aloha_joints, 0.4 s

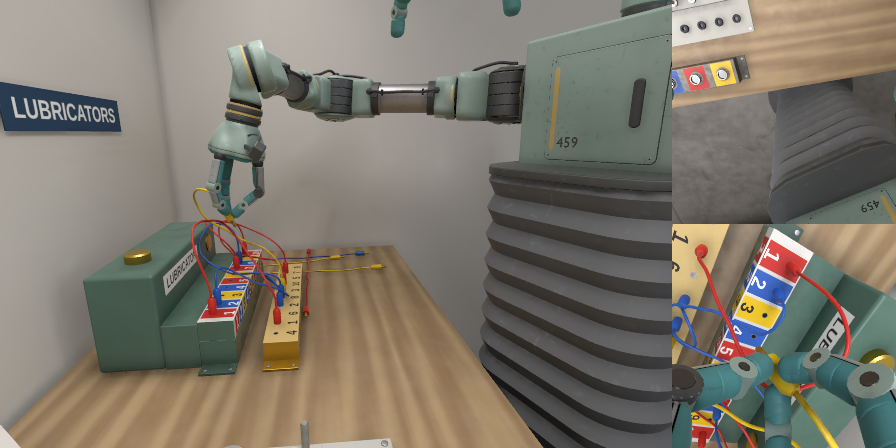R joints 93 46 -85 90 113 -108 99, 600 -313 259, 25 -8 -96, 90 -35 26, 11, tips 0 -16 146, 10 -1 142, -13 3 145. L joints 129 9 -84 85 -98 129 -53, 382 -23 519, 0 0 -100, 0 -100 0, 142, tips 0 82 147, 71 -41 147, -71 -41 147. Torso joints 479. Base. Camera 689 376 384, -39 -89 -23, -91 40 -3
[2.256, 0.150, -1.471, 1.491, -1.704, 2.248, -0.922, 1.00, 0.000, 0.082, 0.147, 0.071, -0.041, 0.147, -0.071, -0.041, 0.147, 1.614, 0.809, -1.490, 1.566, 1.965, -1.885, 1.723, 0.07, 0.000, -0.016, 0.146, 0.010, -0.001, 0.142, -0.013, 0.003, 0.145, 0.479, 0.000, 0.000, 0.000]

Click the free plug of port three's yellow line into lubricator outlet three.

[2.256, 0.152, -1.471, 1.493, -1.704, 2.248, -0.923, 1.00, 0.000, 0.082, 0.147, 0.071, -0.041, 0.147, -0.071, -0.041, 0.147, 1.294, 0.998, -1.359, 1.800, 1.338, -1.412, 1.379, 0.00, 0.000, -0.015, 0.145, -0.006, -0.001, 0.135, 0.006, -0.003, 0.134, 0.479, 0.000, 0.000, 0.000]
